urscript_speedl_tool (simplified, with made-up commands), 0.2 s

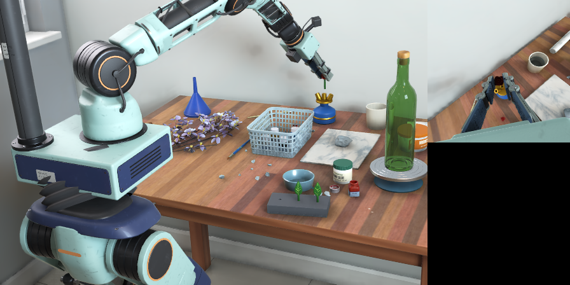R 301 583 1922, 52 75 41, 61 2 -79, 23. Base. Camera 745, -3 38 92, 100 7 0

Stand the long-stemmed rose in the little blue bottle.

speedl(in_tool([-0.004, -0.005, 0.003, 0.00, 0.00, 0.00]), a=5)
rq_move(217)
set_base([0.000, 0.000, 0.00])
